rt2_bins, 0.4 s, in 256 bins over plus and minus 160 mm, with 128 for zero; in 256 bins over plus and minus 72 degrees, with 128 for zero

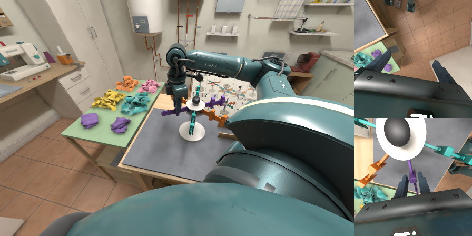R 394 -329 217, -1 -1 -100, -91 41 0, 26. L 387 228 506, 0 0 -100, 0 100 0, 110. Base. Head -42 44. Camera 90 -55 544, 54 -48 -69, -67 -74 0

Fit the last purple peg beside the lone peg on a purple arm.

0 119 116 171 128 128 139 195 128 128 128 128 128 128 0 128 128 128 128 128
